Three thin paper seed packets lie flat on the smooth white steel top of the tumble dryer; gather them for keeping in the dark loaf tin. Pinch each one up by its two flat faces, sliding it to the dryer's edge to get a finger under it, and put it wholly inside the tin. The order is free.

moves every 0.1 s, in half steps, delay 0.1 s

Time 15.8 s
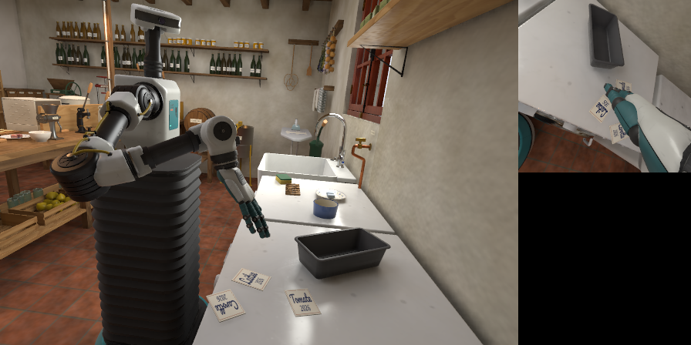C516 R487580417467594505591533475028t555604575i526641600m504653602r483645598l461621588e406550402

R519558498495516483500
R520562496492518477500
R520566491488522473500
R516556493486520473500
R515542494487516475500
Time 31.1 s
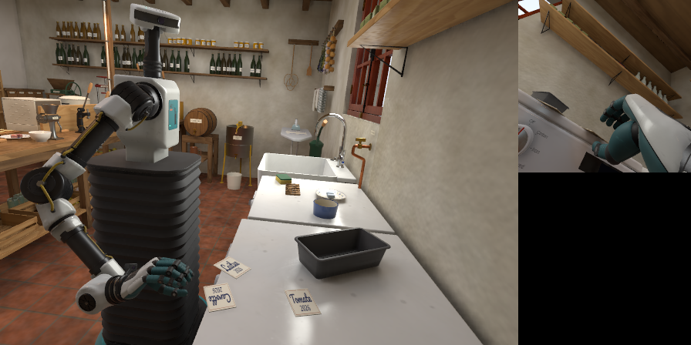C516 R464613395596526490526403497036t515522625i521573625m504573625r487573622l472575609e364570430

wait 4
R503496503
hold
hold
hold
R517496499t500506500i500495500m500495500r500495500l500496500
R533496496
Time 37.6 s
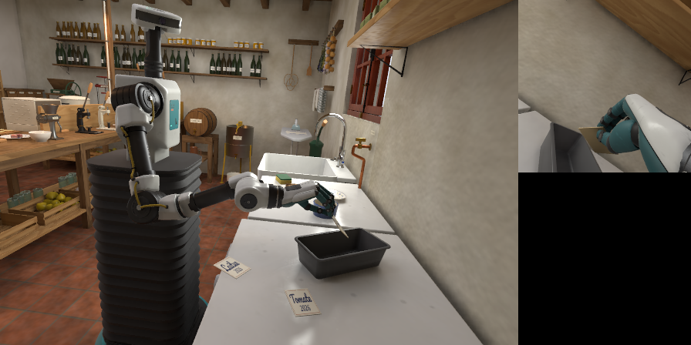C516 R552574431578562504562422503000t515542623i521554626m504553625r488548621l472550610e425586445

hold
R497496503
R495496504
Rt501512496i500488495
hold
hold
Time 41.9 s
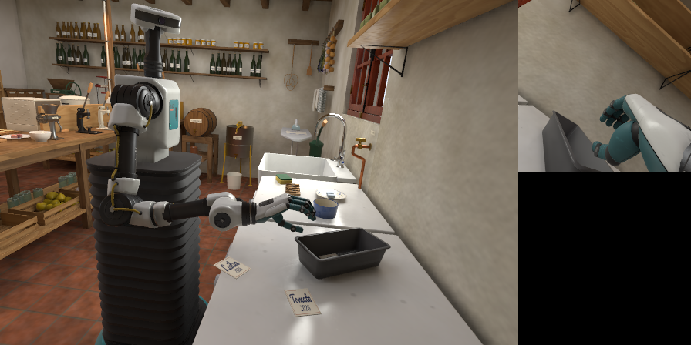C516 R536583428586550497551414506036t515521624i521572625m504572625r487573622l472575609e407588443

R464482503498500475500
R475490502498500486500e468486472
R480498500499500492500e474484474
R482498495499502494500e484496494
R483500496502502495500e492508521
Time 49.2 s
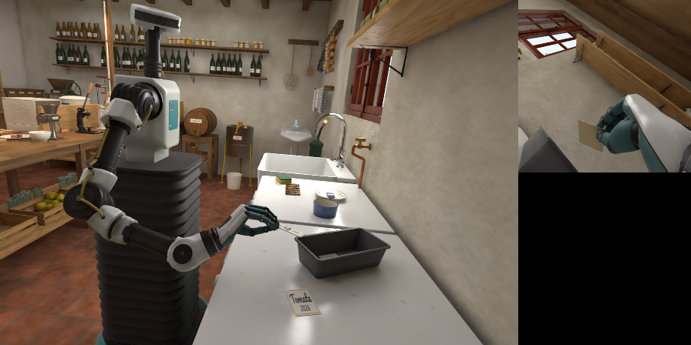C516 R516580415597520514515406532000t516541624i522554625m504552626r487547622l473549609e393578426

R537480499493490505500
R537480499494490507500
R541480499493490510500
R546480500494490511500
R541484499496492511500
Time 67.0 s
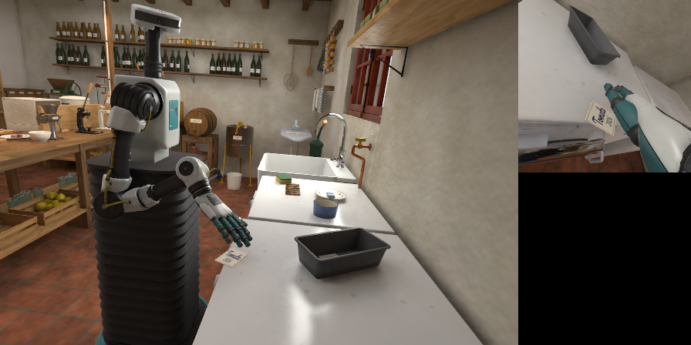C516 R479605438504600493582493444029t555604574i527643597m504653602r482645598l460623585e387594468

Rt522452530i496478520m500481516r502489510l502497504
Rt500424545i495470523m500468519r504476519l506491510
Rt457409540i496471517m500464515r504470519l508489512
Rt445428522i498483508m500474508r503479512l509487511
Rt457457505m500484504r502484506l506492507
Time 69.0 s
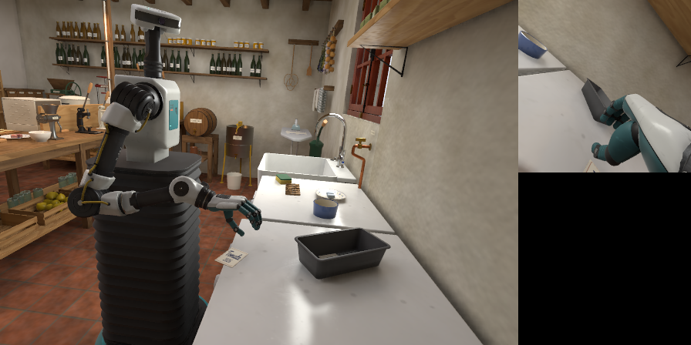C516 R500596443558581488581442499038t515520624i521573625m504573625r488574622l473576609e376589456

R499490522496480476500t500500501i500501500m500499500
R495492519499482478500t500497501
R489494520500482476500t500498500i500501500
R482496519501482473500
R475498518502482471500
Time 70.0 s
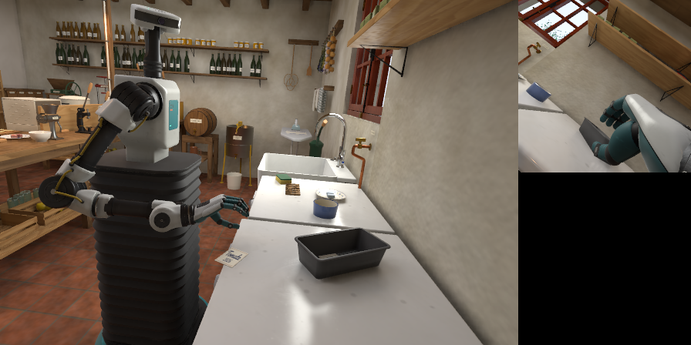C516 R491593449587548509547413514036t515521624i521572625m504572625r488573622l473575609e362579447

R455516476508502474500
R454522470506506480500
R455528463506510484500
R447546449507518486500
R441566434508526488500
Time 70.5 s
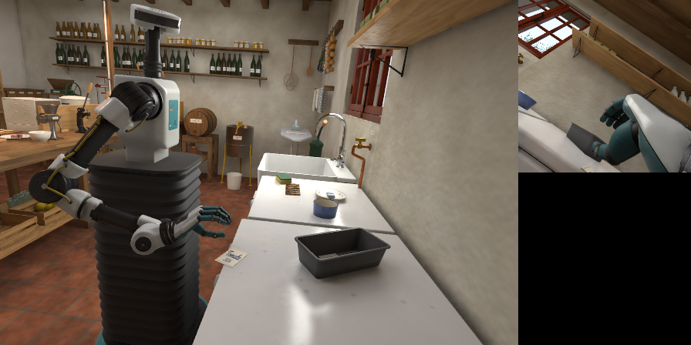C516 R480598441595531508530405507036t515521624i521572625m504572625r488573622l473575609e357575446

R438576433506530493500
R446568443505526496500
R463548461502520499500
R483524481
hold
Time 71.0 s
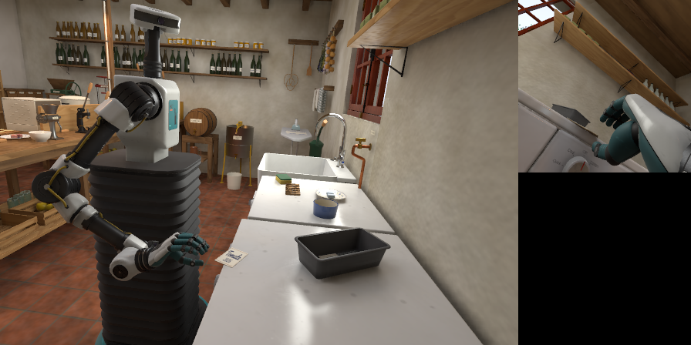C516 R467613427596526490526403497036t515521624i521572625m504572625r488573622l473575609e356576450

hold
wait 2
R519498498t500505500i500496500m500495500r500495500l500496500
R535498496
R550498494t500505500i500496500m500495500r500495500l500496500
R553498492t500504500i500496500m500495500r500495500l500495500
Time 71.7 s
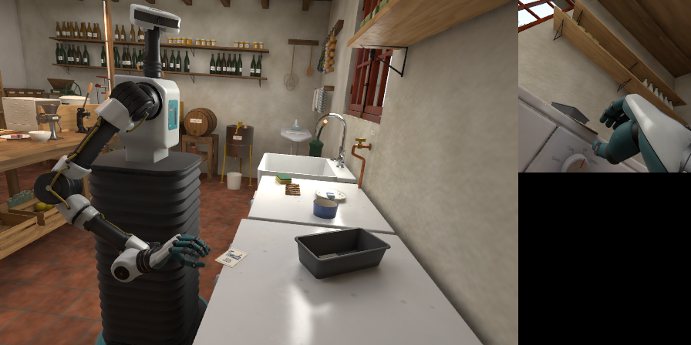C516 R471613426596526489526403497028t515525624i521569625m504568625r488569622l473572609e360579450

R551498493t500504500i500496500m500495500r500495500l500495500
R543498494t500504500i500496500m500495500r500494500l500495500
R525498498t500504500i500495500m500495500r500494500l500495500
Rt500504500i500496500m500495500r500494500l500494500
Rt500504500i500495500m500495500r500494500l500494500
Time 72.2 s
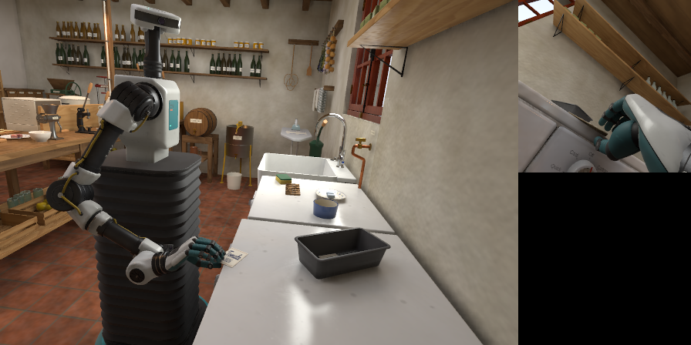C516 R480613424596526489526403497017t515530624i521564625m504561625r488562622l472565610e366582450

Rt500504500i500495500m500495500r500494500l500494500
Rt500504500i500495500m500495500r500494500l500494500
Rt499504500i500495500m500495500r500495500l500494500
Rt499505500i500495500m500495500l500495500
Rt500505500i500495500m500499500
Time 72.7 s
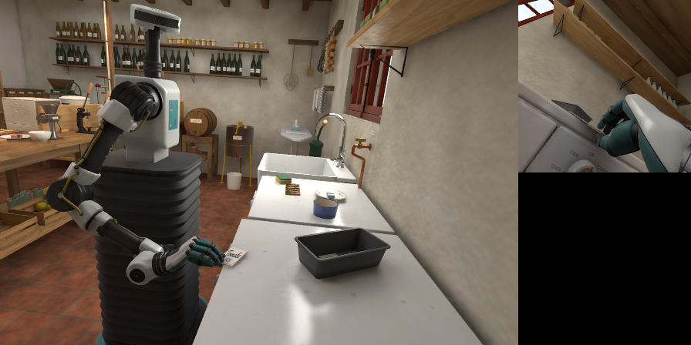C516 R480613424596526489526403497003t515536624i521555626m504554626r488552622l472555610e365582450

Rt500503499i500499499m500498499r500496500l500496500
Rt501508497i500496498m500496498
Rt502514494i500493496m500494496
Rt502515494i499492496m500493496
Ri499491497m501492497l501499500
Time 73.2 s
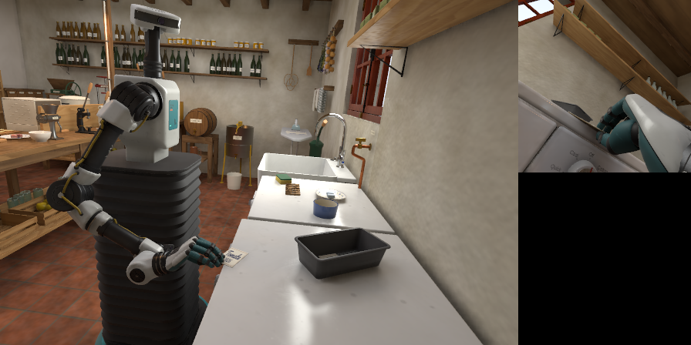C516 R480613424596526489526403497000t515540624i521553625m504554626r488548622l472550610e365582450

R501492502502500499500m501492497
R498478501
R508458499500500500500
R526436495
R550424500497498499500
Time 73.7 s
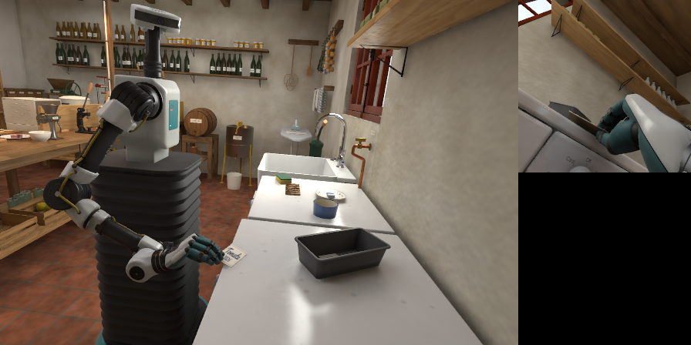C516 R481608424596526489526403497000t516541623i521553625m504552626r488548622l473550610e363579446

R571424513496492500500
R578436523494488501500
R570452524493486503500
R562462521493488503500
R563466520491490504500
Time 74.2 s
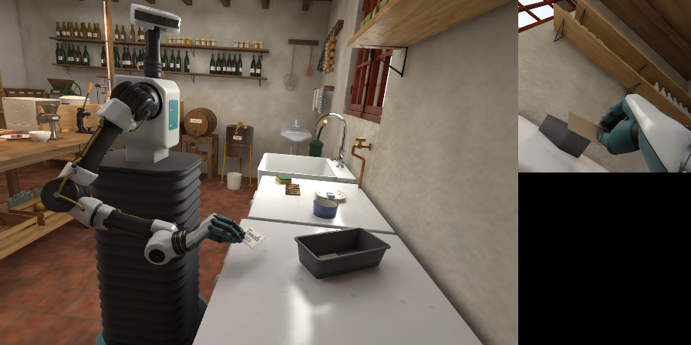C516 R495595427596526495526403502000t516541623i521553625m504552626r488548622l473550610e369580441

R570464520491490504500
R577464521492492506500
R575466517494494507500
R563470514497498508500
R556474508497500508500
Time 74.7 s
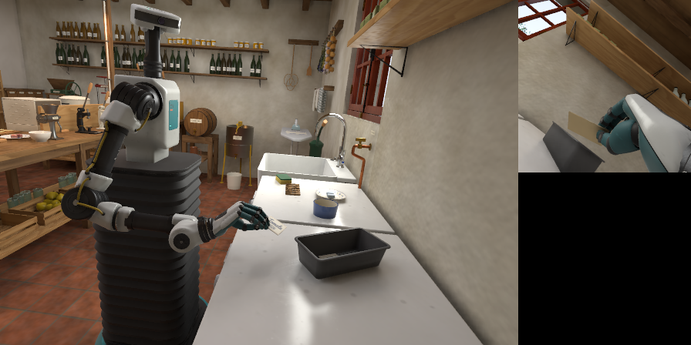C516 R512587432596530500529405510000t516541623i521553625m504552626r488548622l473550610e382586443

R556474508500502509500
R562474506500504511500
R566474506503508512500t500512496i500491496
R563476503505510511500
R552480504507508510500
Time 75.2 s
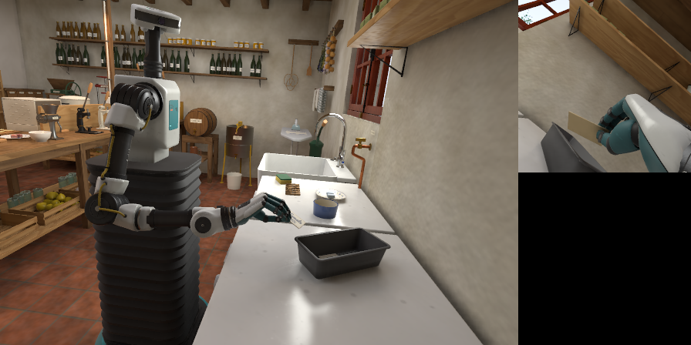C516 R526581433593537497538408510000t516541623i521553625m504552626r488548622l473550610e396590447

R549484502507510512500
R556486504508514514500
R560484502511516515500
R550486500512518512500
R539490498510516509500
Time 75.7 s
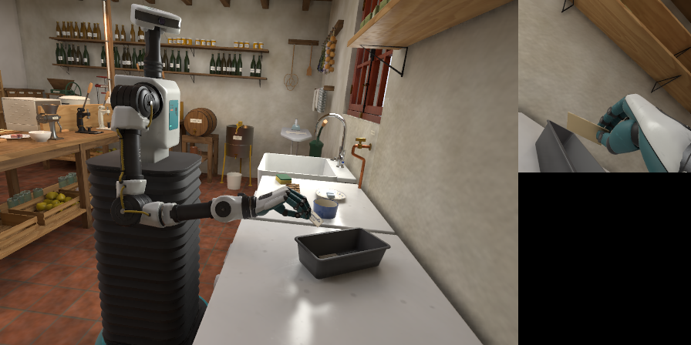C516 R541578433587549491549413498000t515541624i522553625m504552626r488548622l473550610e414592456

R537494499509518511500
R543492499512522512500
R545492498514526516500
R540496498514530516500
R534496498512530517500
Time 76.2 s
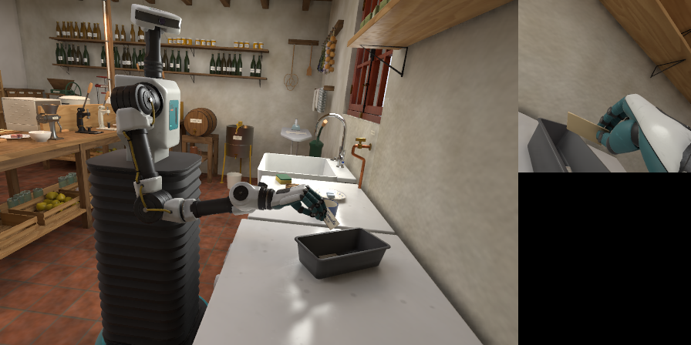C516 R550578432580558482555419482000t515541624i522553625m504552626r488548622l473550610e424592462

R529498496510532518500
R525494493508540518500
R522490490505550522500
R514484492502554519500
R506478493498550516500
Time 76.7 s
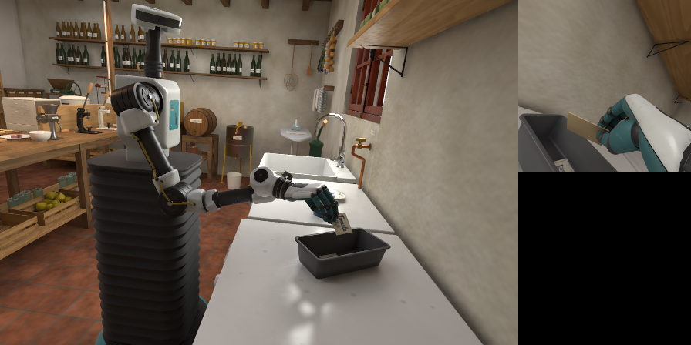C516 R557578429558572462557431455000t515541624i522553625m504552626r488548622l473550610e443585474

R499482498497534508500
hold
R496496502
hold
hold
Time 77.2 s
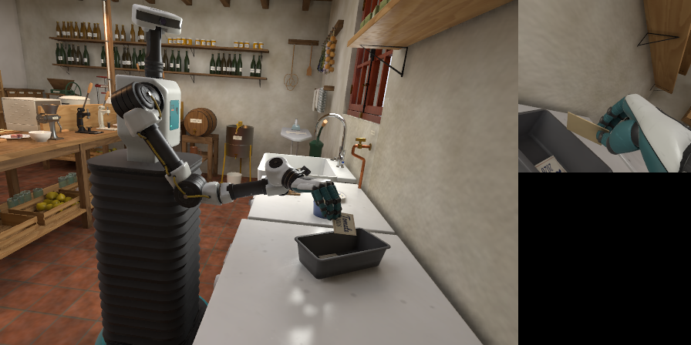C516 R557575428546574451550433445000t515541624i522553625m504552626r488548622l473550610e448582477

R499496503
Rt501512495m500493495
R497494503
hold
hold
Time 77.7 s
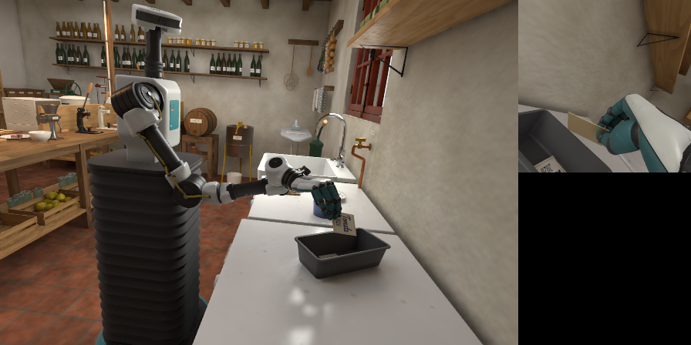C516 R557575428546574451550433445000t516541623i522553625m504552625r488548622l473550610e448582477

hold
R505520498504500505500
R514544492506498508500
R516560486508498509500
R514562483508500508500
R511558484510500507500
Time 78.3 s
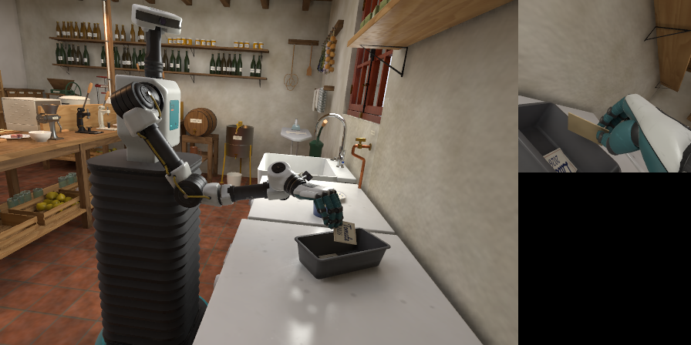C516 R559584426542578455554438443000t516541623i522553625m504552625r488548622l473550610e449581474

R507552486508500508500
R503530492
R499510498
R499498503500500500500
R497496503
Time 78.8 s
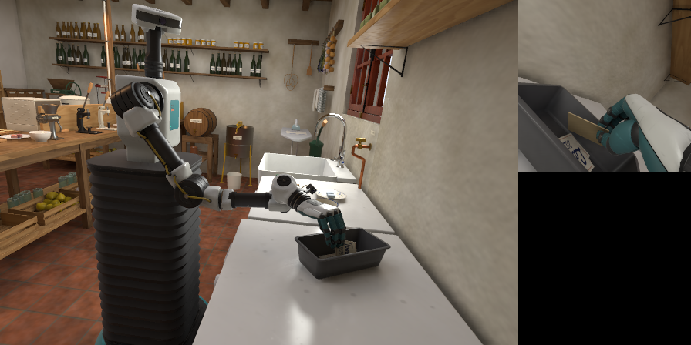C516 R561594424539582458556443441000t516541623i522553625m504552625r488548622l473550610e450581472

hold
R499496503t500506498i499495498m501497498
R499500503t499500500i500499500m500499500
Rt500498500i500502500m500502500r500502500l500502500
R497496503t500496500i500504500m499504500r500505500l500505500
R495490504t500489500i500511499m500508498r500520502l500512500
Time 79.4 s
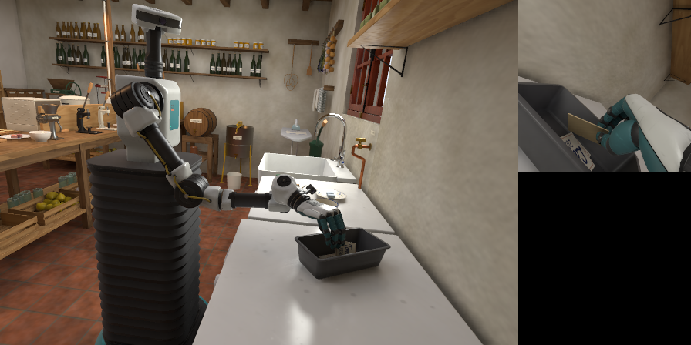C516 R561594424539582458556443440000t515538624i522554625m504553625r488549622l473550610e450581472

R494488507t500481500i500518500m500519500r500519500l500523500
R492484508t500486501l500519500
R491480510i500509501r500508498
R490474511502500499500r500506499l500505499
R489470514
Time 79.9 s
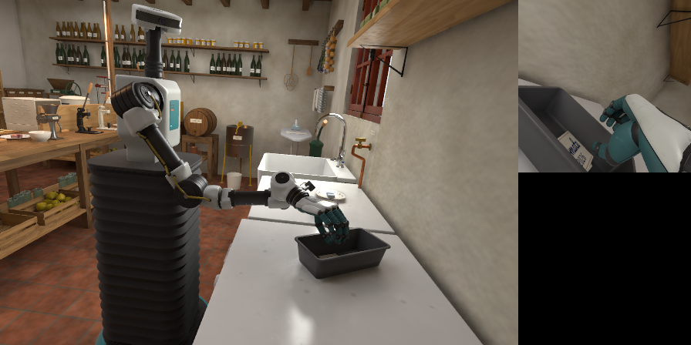C516 R559591425539582459556443440036t515521624i522573626m504573625r488571621l473574610e449581474

R489458514497500497500
R489440514492502492500
R489430514489502490500
R489434514486500489500
R484444518488500492500
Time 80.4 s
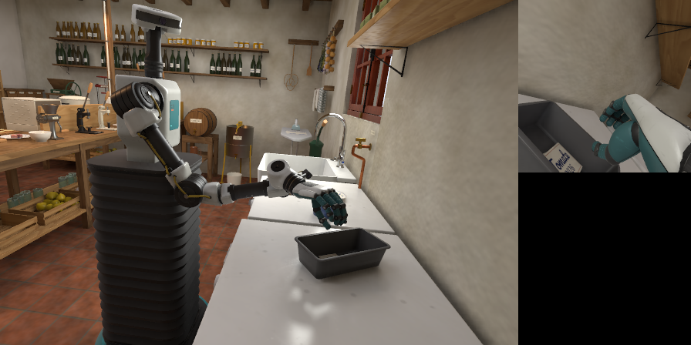C516 R557578428544577454552436444036t515521624i522573626m504573625r488573621l472575609e448582477

R475448528493500494500
R467448539
R463450540
R468456536
R475464528
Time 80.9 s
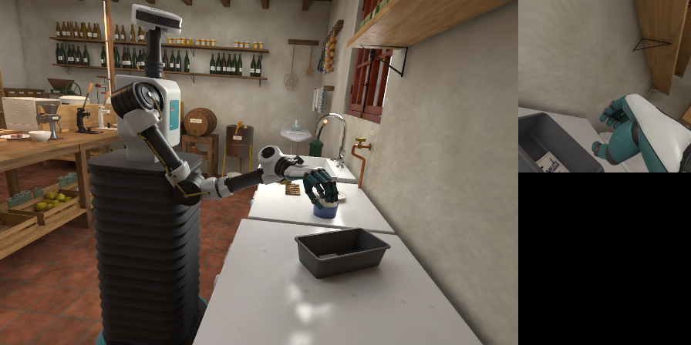C516 R551567435546574451551433445036t515521624i522573626m504573625r488573621l473575609e446583483

R484478518
hold
hold
R499496503
hold
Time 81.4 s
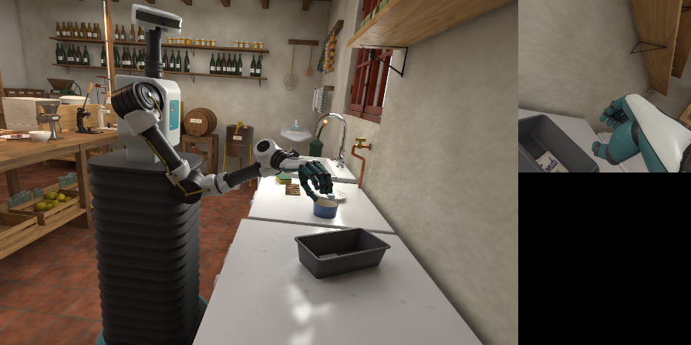C516 R548564437546575451551433445036t515521624i522573626m504573625r488573621l473575609e445583488

hold
hold
hold
hold
hold
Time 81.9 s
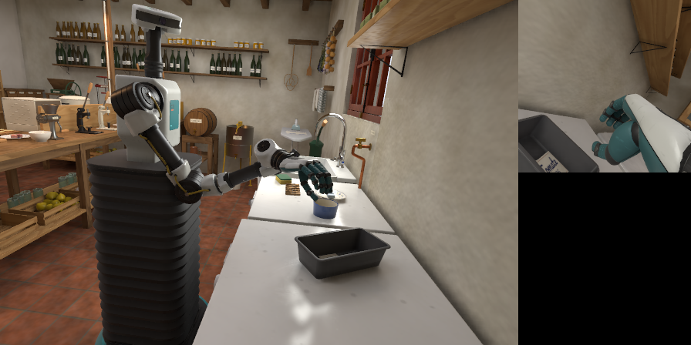C516 R548564437546575451551433445036t515521624i522573626m504573625r488573621l473575609e445583488

done
